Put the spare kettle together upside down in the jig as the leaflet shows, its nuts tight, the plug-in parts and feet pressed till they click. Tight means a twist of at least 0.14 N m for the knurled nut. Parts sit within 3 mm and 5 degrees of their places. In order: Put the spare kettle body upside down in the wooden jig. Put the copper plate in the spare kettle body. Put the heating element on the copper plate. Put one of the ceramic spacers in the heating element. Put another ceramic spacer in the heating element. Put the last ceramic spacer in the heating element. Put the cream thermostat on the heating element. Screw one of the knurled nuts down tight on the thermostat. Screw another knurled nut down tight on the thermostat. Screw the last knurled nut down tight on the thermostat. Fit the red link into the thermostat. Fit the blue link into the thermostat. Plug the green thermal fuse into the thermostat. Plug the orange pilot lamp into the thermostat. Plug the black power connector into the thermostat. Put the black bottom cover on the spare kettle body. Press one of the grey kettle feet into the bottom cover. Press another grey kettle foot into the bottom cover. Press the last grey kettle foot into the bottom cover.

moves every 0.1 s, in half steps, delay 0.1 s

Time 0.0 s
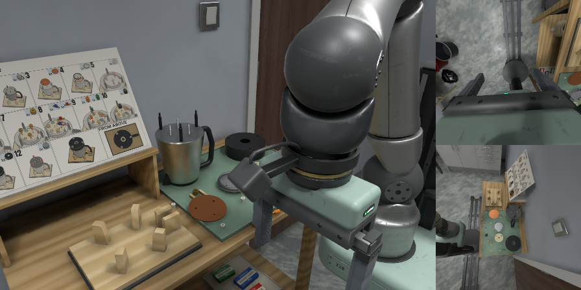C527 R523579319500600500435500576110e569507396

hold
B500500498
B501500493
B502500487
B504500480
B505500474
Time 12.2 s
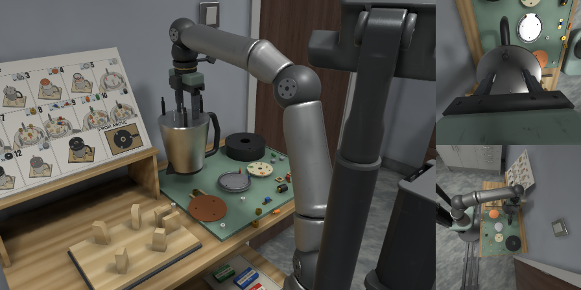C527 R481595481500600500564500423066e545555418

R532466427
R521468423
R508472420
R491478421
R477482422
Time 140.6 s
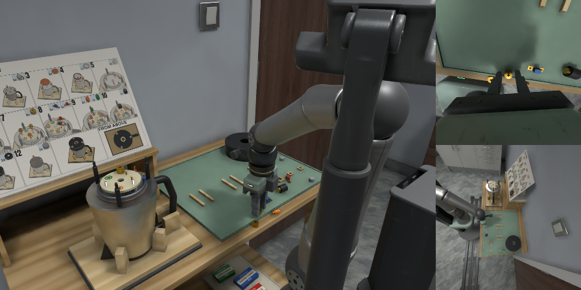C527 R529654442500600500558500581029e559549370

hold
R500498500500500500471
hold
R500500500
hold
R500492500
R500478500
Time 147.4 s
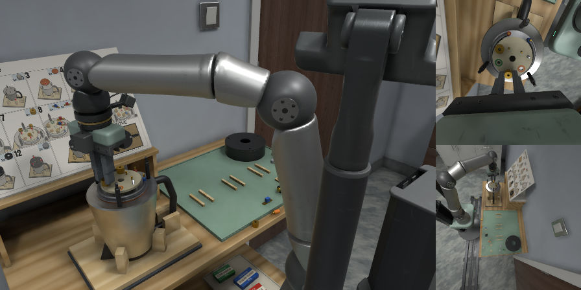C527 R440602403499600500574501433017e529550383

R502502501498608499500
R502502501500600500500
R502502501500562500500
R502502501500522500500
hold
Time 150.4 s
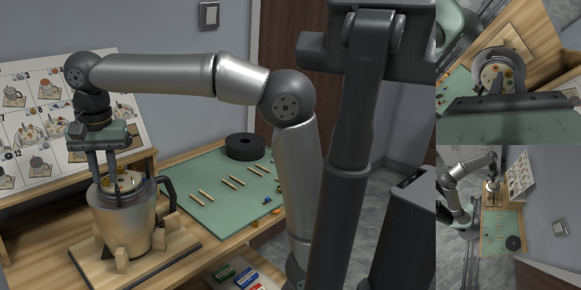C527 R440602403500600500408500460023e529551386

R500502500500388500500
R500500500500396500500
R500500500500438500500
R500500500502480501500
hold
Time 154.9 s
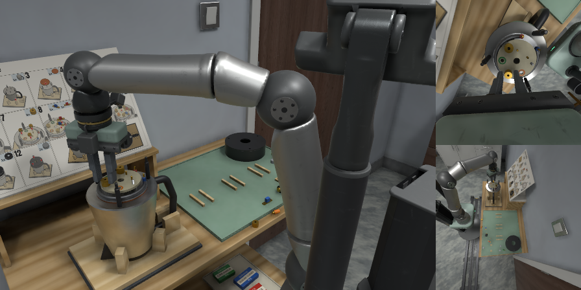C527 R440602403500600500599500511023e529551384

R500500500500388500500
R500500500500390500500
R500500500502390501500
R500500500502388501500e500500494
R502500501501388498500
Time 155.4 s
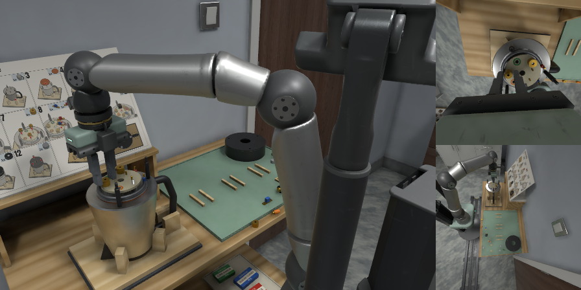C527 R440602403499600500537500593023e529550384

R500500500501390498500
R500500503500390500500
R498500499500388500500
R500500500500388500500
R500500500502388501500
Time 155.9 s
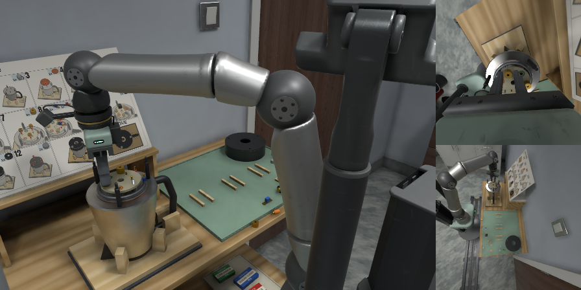C527 R440602403500600500445500583023e529551385

R500500500502390501500
R500500500501390498500
R500502500501388498500
R500502500500388500500
R500500500500390500500
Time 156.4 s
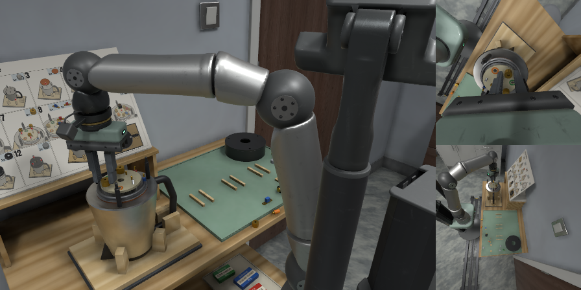C527 R440602403500600500400500491023e529551386

R500500500500390500500
R500500500500388500500
R500500500500396500500
R500500500500436500500
hold
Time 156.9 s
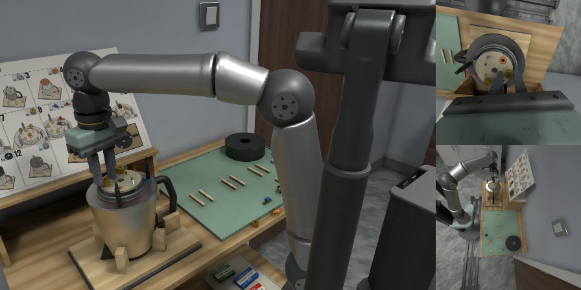C527 R440602403500600500446500416023e529551387

hold
hold
R500502500500548500477
R500502500500596500500
R500502500500610500500
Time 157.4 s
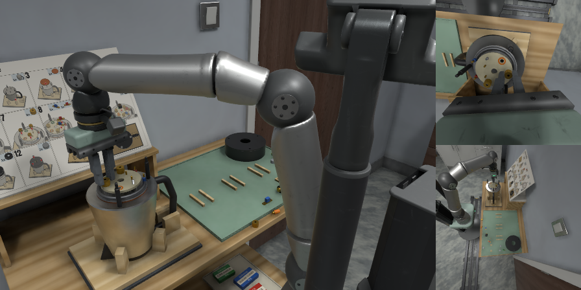C527 R440602403500600500421500439016e529551387

R500502500500610500500
R502502501500612500500
R502502501500612500500
R502502501500612500500
R500502500500612500500
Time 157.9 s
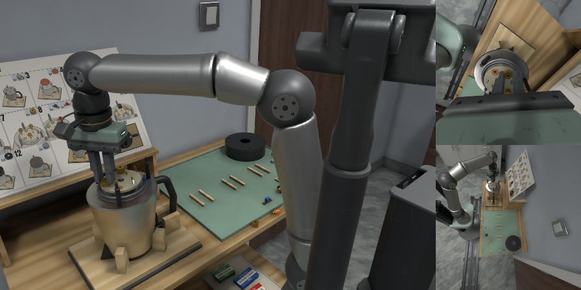C527 R440602403500600500409500541016e529551386

R500502500500612500500
R500502500499610502500
R500502500499610502500
R500502500500610500500
R500502500498612499500
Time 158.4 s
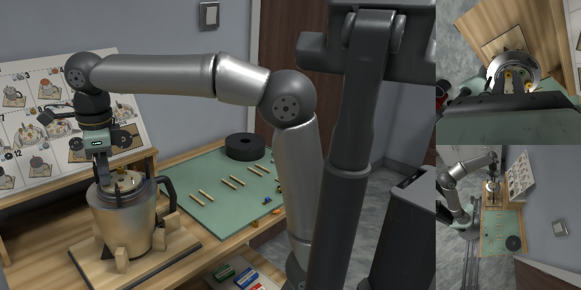C527 R440602403499600500492499600016e529551385

R500502500498612499500
R500502500500612500500
R500502500500612500500
R500502500500610500500
R500502500499610502500
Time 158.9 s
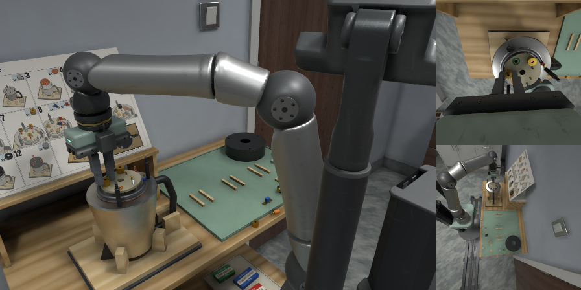C527 R440602403500600500584500554016e529551384

R502502501499612502500
R502500501500612500500
R502500501500612500500
R502502501500610500500
R500502500498610499500
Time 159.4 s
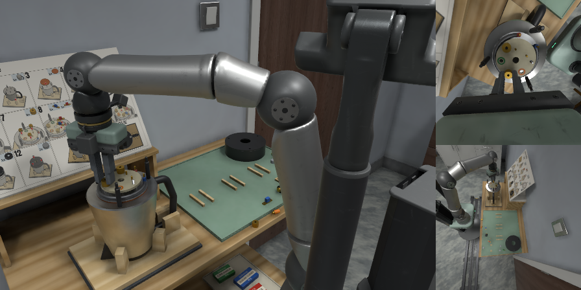C527 R440602403499600500588501452016e529551384

R500502500498612499500
R502502501500612500500
R502500501500604500500
R502502501500564500500
hold
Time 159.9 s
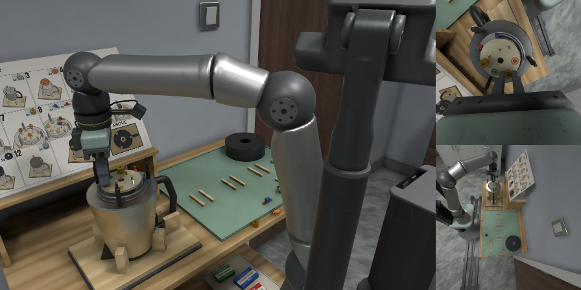C527 R440602403500600500515500401016e528551383

R502500501500504500500
hold
hold
R500500500500450500510
R500500500501404498507
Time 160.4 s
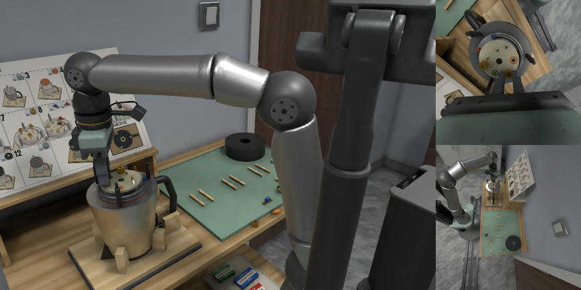C527 R440602403499600500529500404024e528551383

R500500500503390500500
R500500500500388500500
R502498501500388500500
R500500500500390500500
R501500498500388500500
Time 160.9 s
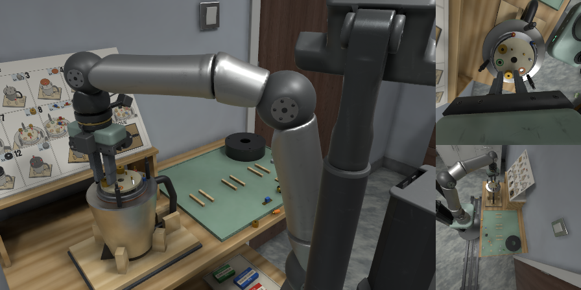C527 R440602403499600500598501479023e529551384

R500500500500388500500
R500498500500390500500
R500500500501390498500
R500500500501388498500
R500500500500388500500e498500496
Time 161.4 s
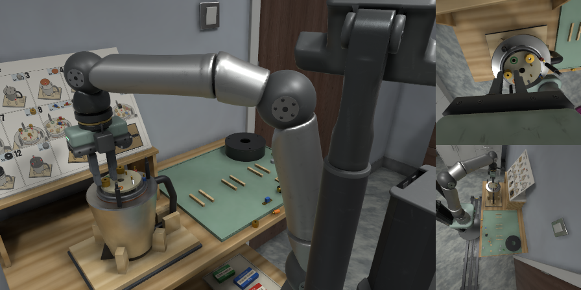C527 R440602403500600500565500576023e529551385

R500500500500390500500
R498500499500388500500
R499500502500388500500
R500500500502390501500
R500500500502390501500
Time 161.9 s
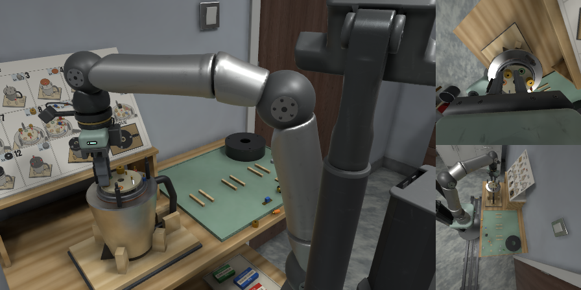C527 R440602403499600500464500593023e529551385

R502500501501388498500
R500502500501388498500
R500500500500390500500
R500500500500390500500
R498500499500388500500
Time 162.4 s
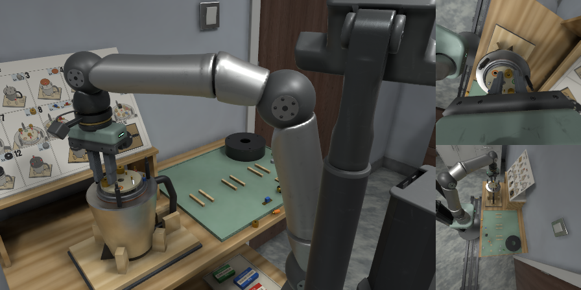C527 R440602403500600500401500513023e529551386

R500500500500388500500
R500500500500388500500
R500502500502388501500
R500502500502396501500
R500500500500438500500
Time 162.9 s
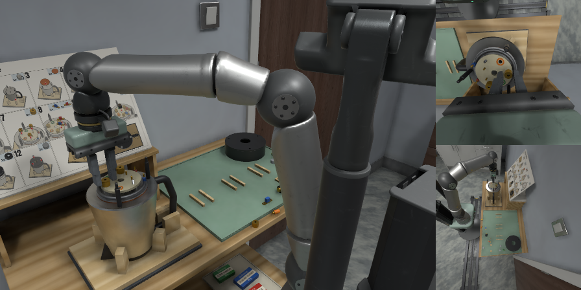C527 R440602403499600500440500420023e529551387

R500500500500480500500
hold
R500500500500500500500
R500500500500508500477
R500500500500548500500
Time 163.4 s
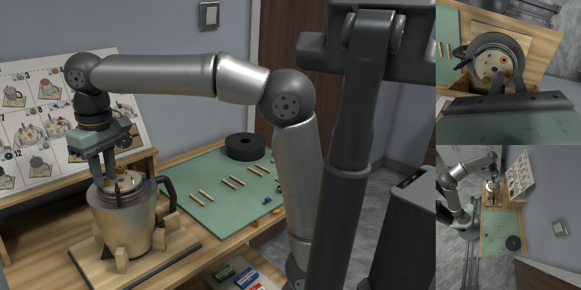C527 R440602403499600500441500419016e529551387

R500500500500590500500
R500500500500608500500
R500500500500612500500
R500500500499612502500
R500500500499610502500
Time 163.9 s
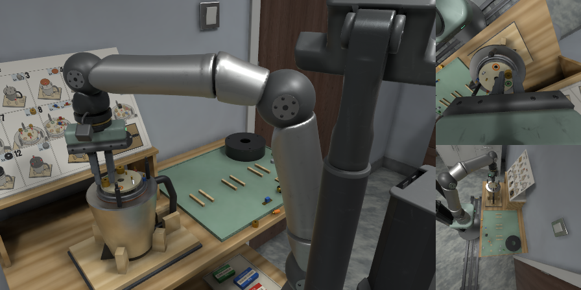C527 R440602403500600500400500499016e529551386

R500500500500610500500
R500500500500612500500
R500500500499612502500
R500500500499612502500
R500500500498612499500
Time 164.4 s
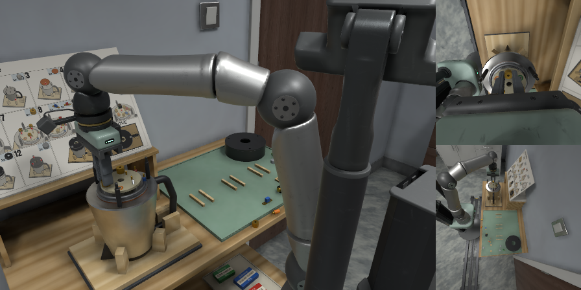C527 R440602403499600500451499587016e529551385

R500500500498612499500
R500500500499610502500
R500500500499610502500
R500500500500612500500
R500500500500612500500
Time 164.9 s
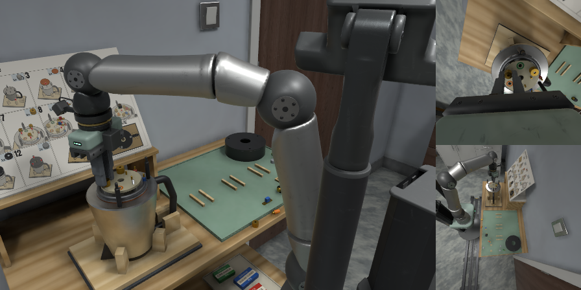C527 R440602403500600500554500584016e529551385

R500500500499612502500
R500500500499612502500
R500500500499610502500
R500500500499610502500
R500500500499612502500
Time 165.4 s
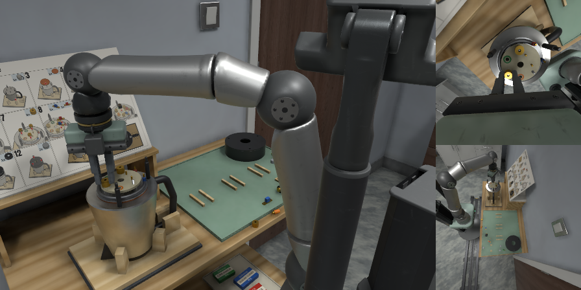C527 R440602403500600500600500493016e529551384

R500500500500612500500
R500500500500612500500
R500500500499612502500
R500500500499610502500
R500500500500602500500
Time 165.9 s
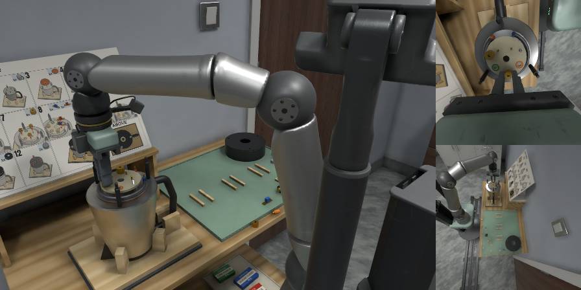C527 R440602403499600500542501409016e529551384

R500500500500564500500
R500500500500522500500
hold
hold
R500500500500452500510
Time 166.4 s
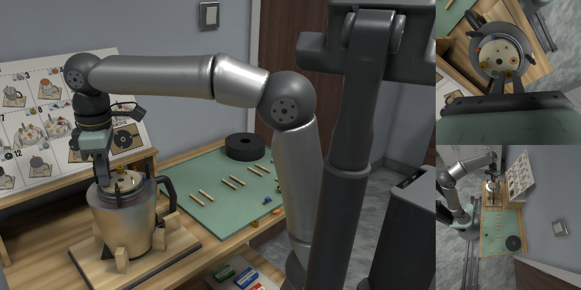C527 R440602403500600500514501401016e528551383

R500498500500404500507
R500498500500390500500
R502500501500390500500
R500500500500388500500
R500500500500388500500
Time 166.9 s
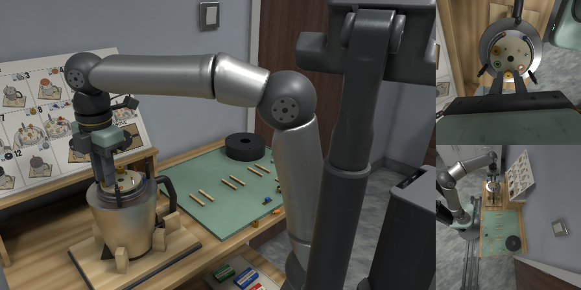C527 R440602403499600500591501459023e529551384

R500500500501388498500
R502500501501388498500e498500496
R500500500500390500500
R498500499500390500500
R499500502500390500500
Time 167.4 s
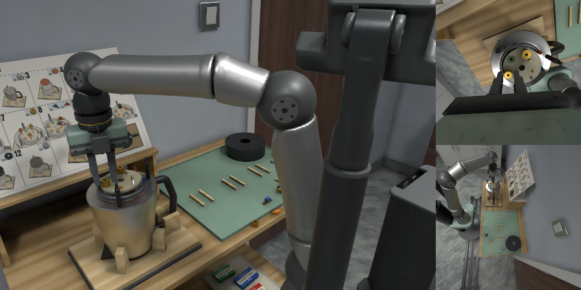C527 R440602403500600500580500560023e529551384

R500500500500388500500
R500500500500388500500
R500500500502388501500
R500500500502390501500
R501500498501390498500
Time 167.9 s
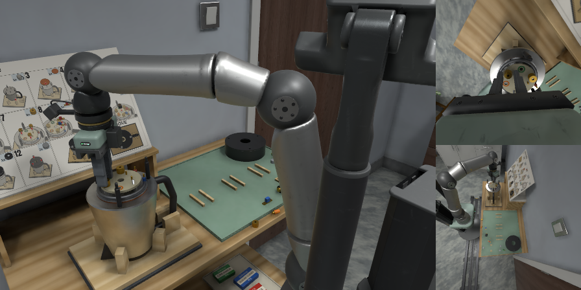C527 R440602403499600500485500599023e529550385

R500500500501388498500
R500500500500388500500
R500500500500388500500
R500500500502388501500
R500500500502390501500
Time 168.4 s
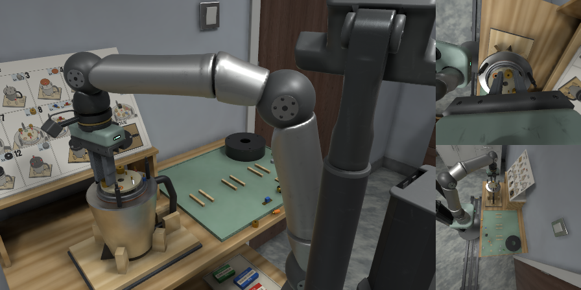C527 R440602403499600500406499533023e529551386

R500500500500390500500
R500500500501388498500
R502500501500388500500
R500502500500390500500
R499502502500398500500
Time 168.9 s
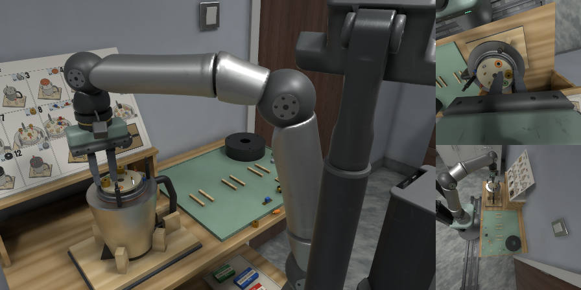C527 R440602403500600500425500433023e529551387

R498500499500436500500
hold
hold
R500500500502500501500
hold
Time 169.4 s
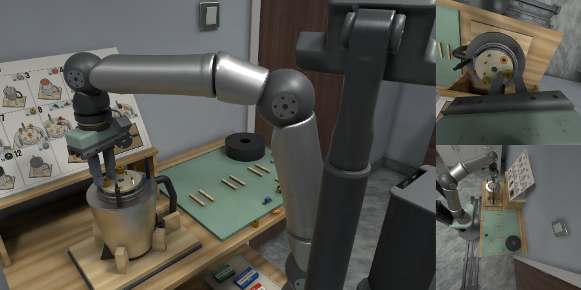C527 R440602403499600500447500415023e529551387

R501500498500500500500
R500500500498508499477
R500500500500548500500
R500502500500590500500
R500502500500606500500
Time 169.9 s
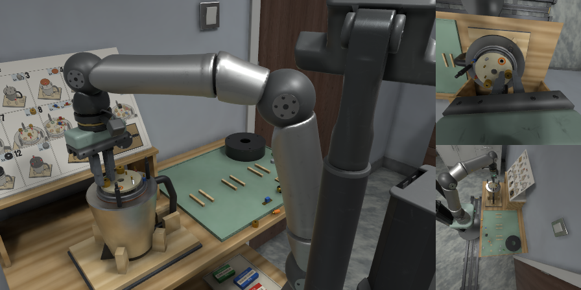C527 R440602403500600500421500439016e529551387

R500502500500610500500
R502502501499612502500
R502502501499612502500
R500502500498610499500
R500502500498610499500
